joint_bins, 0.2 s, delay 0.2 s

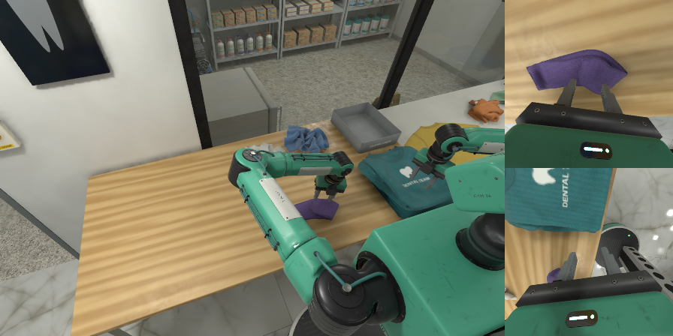R joints 100 76 -101 138 -90 87 -49, 380 -320 221, -1 0 -100, -94 -35 0, 48. L joints 89 12 -110 100 83 -77 68, 503 -11 90, 4 12 -99, -37 -92 -13, 49. Torso joints 674. Base. Camera -24 441 990, 64 -19 -74, -30 -95 -2

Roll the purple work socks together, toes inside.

128 128 128 128 128 128 128 112 127 139 128 135 127 131 130 118 128 128 128 128
